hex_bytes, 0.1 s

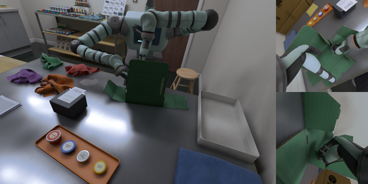R -21 468 632, -3 62 -78, 100 -1 -5, 0, tips 9 31 104, 17 42 105, 3 41 105. L 47 304 693, 7 93 37, 16 -37 91, 81, tips 13 10 103, 18 -89 104, 3 -89 105. Base. Camera 509, 4 59 80, 100 -7 0

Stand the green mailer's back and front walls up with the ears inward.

800800800800800800FFF800800800800800800800800800800800800800800800000800800800800800800800800800800800800
